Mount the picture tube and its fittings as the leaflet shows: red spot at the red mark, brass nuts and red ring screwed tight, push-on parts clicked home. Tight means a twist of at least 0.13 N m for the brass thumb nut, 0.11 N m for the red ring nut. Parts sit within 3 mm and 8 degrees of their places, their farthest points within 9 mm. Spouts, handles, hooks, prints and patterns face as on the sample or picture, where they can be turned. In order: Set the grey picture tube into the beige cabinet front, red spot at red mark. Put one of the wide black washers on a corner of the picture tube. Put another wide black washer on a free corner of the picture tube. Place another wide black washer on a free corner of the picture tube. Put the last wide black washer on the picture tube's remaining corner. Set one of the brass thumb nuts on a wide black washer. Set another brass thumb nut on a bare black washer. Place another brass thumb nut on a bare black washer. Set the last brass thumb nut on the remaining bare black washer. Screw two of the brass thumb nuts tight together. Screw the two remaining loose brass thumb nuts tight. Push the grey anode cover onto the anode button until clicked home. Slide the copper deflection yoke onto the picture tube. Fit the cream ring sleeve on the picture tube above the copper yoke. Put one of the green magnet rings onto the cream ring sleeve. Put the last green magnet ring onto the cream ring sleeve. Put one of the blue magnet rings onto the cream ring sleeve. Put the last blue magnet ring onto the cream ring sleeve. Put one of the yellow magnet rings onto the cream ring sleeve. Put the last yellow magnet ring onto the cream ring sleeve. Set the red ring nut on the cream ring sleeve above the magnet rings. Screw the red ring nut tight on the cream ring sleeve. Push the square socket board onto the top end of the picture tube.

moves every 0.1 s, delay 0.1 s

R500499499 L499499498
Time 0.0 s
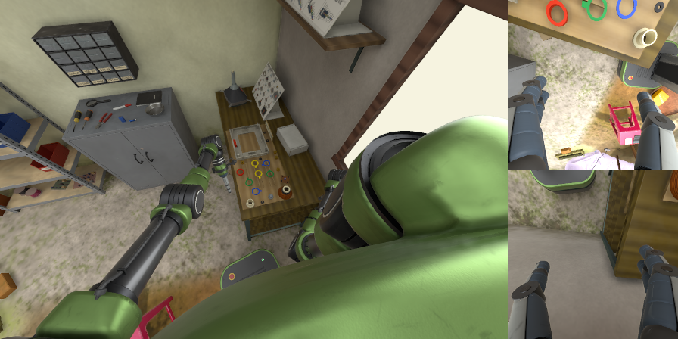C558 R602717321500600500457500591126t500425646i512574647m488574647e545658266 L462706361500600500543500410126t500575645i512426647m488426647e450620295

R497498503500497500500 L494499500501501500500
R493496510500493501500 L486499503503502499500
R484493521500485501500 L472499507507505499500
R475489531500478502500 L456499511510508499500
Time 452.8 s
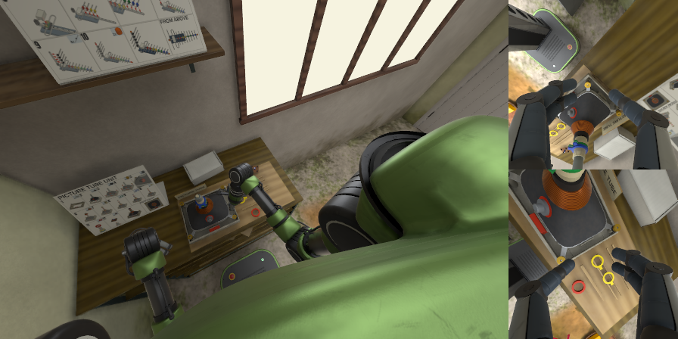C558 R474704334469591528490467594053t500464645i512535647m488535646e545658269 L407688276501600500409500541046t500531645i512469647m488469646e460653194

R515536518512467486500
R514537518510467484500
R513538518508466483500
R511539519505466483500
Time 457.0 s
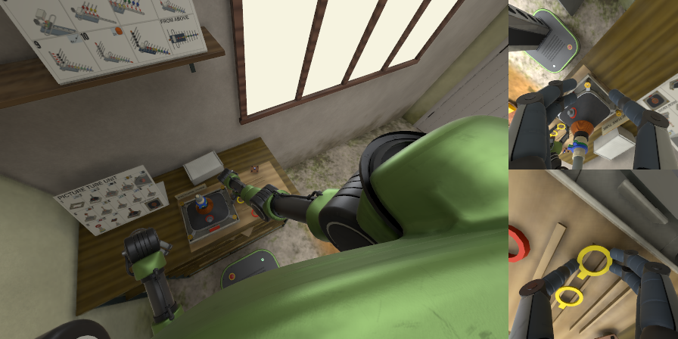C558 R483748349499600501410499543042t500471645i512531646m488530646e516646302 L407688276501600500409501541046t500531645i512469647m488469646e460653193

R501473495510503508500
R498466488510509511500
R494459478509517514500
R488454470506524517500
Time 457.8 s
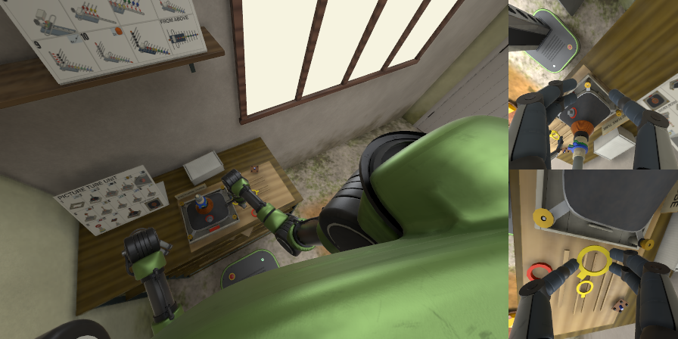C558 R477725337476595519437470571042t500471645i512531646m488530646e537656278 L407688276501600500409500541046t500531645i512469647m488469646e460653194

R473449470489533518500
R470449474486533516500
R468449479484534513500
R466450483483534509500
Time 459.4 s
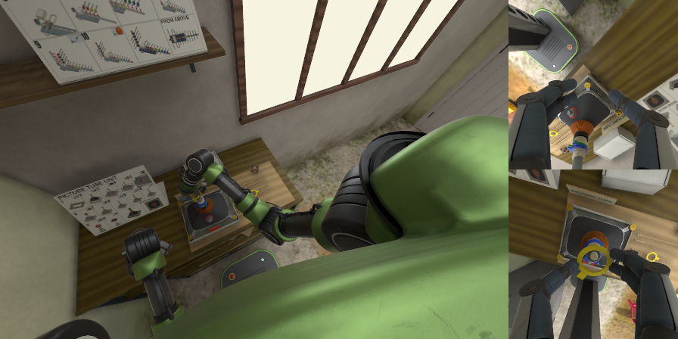C558 R436678328488599512570500571042t500471645i512531646m488530646e522652286 L407688276501600500409500541046t500531645i512469647m488469646e460653194

R501502500
hold
hold
hold
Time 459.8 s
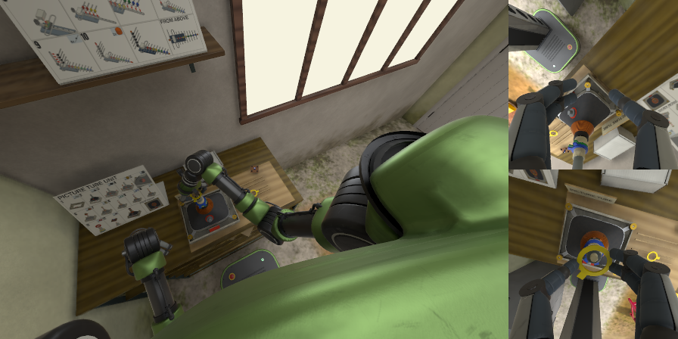C558 R436679328488599512570500571042t500471645i512531646m488530646e521652286 L407688276501600500409500541046t500531645i512469647m488469646e460653194

hold
R501504499501500499500
R501509498502500499500
R501515498
R501518498501499499500
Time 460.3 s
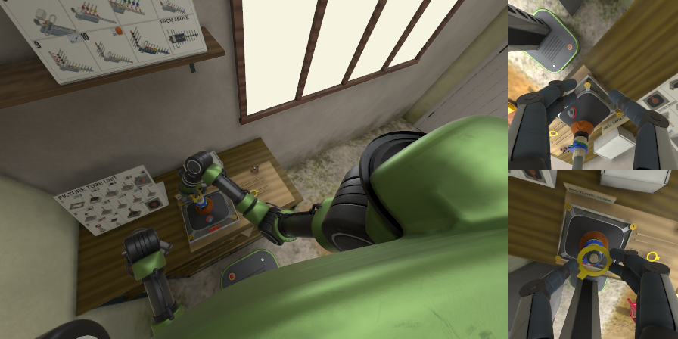C558 R436681328489599513570499571042t500471645i512531646m488530646e522652286 L407688276501600500409500541046t500531645i512469647m488469646e460653194

R501519499
R501519499
R502517499500500500500
R502514498
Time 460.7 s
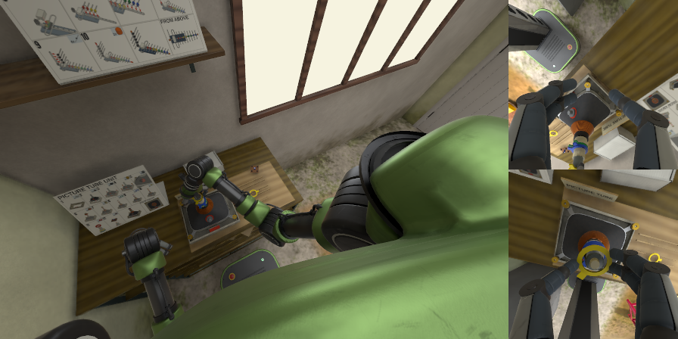C558 R436687328490599513569498572042t500471645i512531646m488530646e523653285 L407688276501600500409500541046t500531645i512469647m488469646e460653194

R502510498
hold
hold
hold
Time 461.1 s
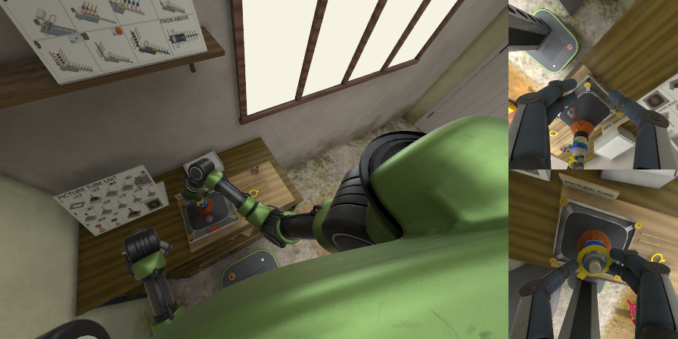C558 R436690327490599513570498572042t500471645i512531646m488530646e524653284 L407688276501600500409500541046t500531645i512469647m488469646e460653194

R501500500
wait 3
R501501499
R501503499
R502505499
R502506499
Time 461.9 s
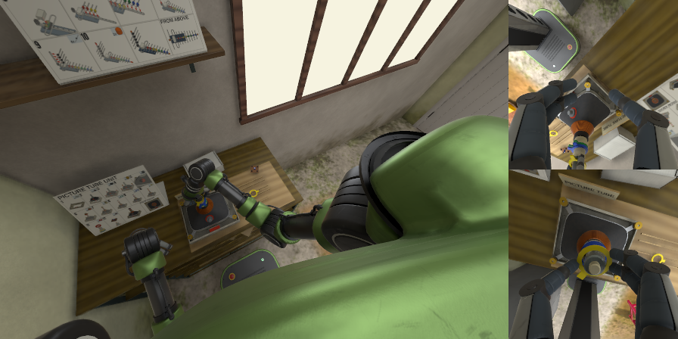C558 R436691327489599513570498572042t500471645i512531646m488530646e524653284 L407688276501600500409500541046t500531645i512469647m488469646e460653194

R502506499
R501505500
R500503500
R500502500
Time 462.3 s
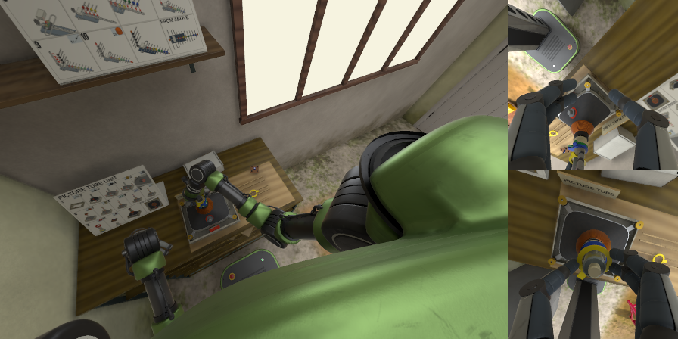C558 R437693327490599513570498572042t500471645i512531646m488530646e524653284 L407688276501600500409500541046t500531645i512469647m488469646e460653194

R500501500
R500501501500500499500
R499501501499500498500
R499500501497500497500
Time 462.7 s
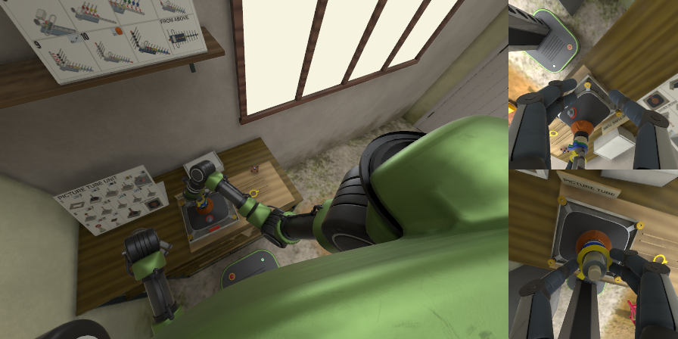C558 R436694328490599513570498572042t500471645i512531646m488530646e524653284 L407688276501600500409500541046t500531645i512469647m488469646e460653194

R499500500496500496500
R500500501495500495500
R500501500495500495500
R500501500496500495500
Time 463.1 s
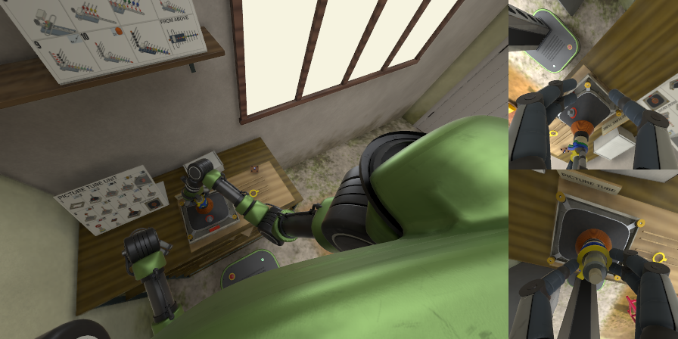C558 R436694328494599509569498572042t500471645i512531646m488530646e521652286 L407688276501600500409500541046t500531645i512469647m488469646e460653194

R501501500
R501500500498500498500
hold
hold
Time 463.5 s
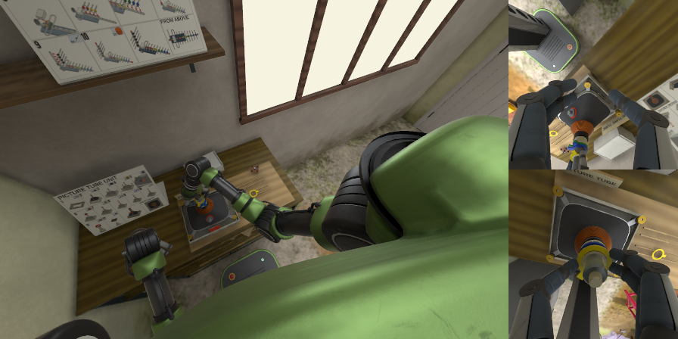C558 R436695328498600505569497572042t500471645i512531646m488529646e519651288 L407688276501600500409500541046t500531645i512469647m488469646e460653194

hold
R501504499499500499500
R501508499498500498500
R501511500
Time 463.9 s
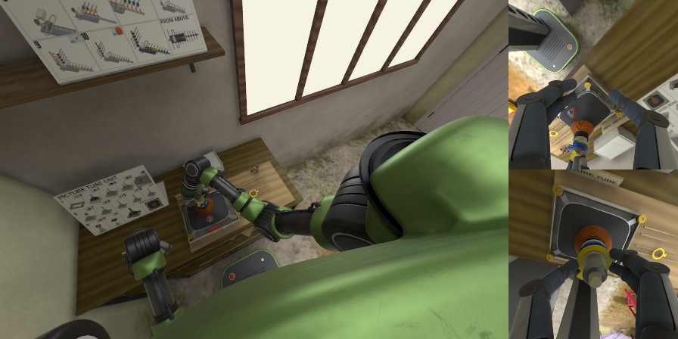C558 R436695328499600505569498572042t500471645i512531646m488529646e518651288 L407688276501600500409500541046t500531645i512469647m488469646e460653194

R501511500
hold
hold
R501501499
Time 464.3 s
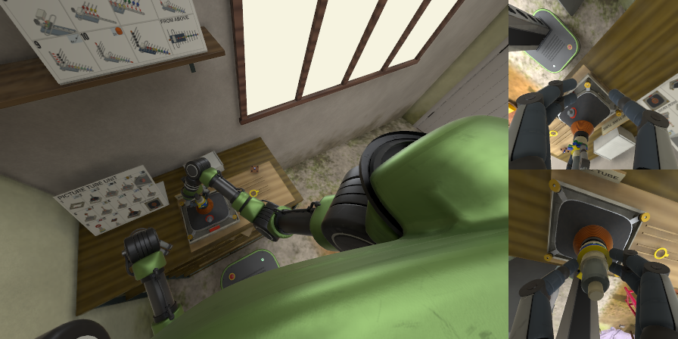C558 R436698328500600503569498572042t500471645i512531646m488529646e518651288 L407688276501600500409500541046t500531645i512469647m488469646e460653194

hold
hold
Rt500507499i500494499m500493498
Rt500502500i500498500m500498500
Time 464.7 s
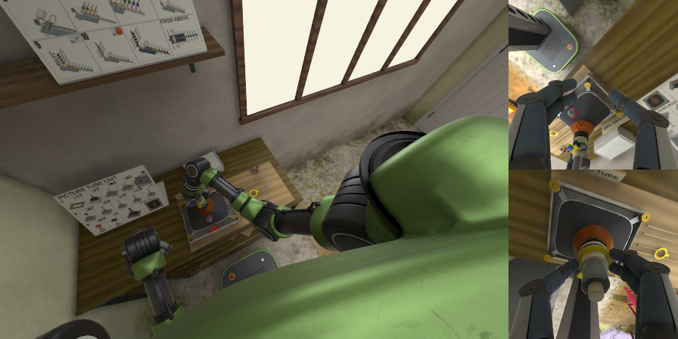C558 R436698328500600503569498572042t500471645i512531646m488529646e518651289 L407688276501600500409500541046t500531645i512469647m488469646e460653194

Rt500499500i500501500m500501500
Rt500498500i500502500m500502500
Rt500497500i500503500m500503500
Ri500503500m500503500
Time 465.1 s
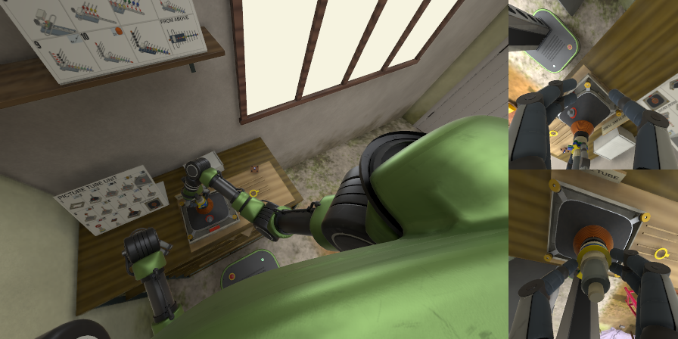C558 R436699328500600503569498572046t500468645i512533646m488531646e518651288 L407688276501600500409500541046t500531645i512469647m488469646e460653194

Ri500502500
Rt500498500i500501500
hold
Rt500498500
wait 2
R501491499t500499500m500501500
